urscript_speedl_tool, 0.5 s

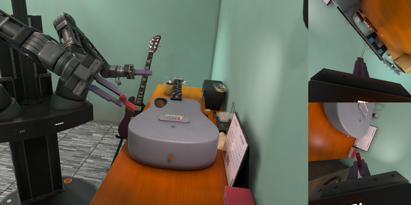R -82 228 636, 87 49 -10, 47 -73 50, 13. L -10 324 1380, 99 -3 -12, 11 58 80, 0. Camera 1265, 2 34 94, 100 -4 0

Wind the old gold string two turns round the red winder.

speedl(in_tool([0.000, 0.000, 0.001, 0.00, 0.00, 0.00]), a=5) # right
rq_move(255) # right
speedl(in_tool([-0.006, -0.201, 0.108, 0.39, 0.27, 1.38]), a=5) # left
rq_move(255) # left
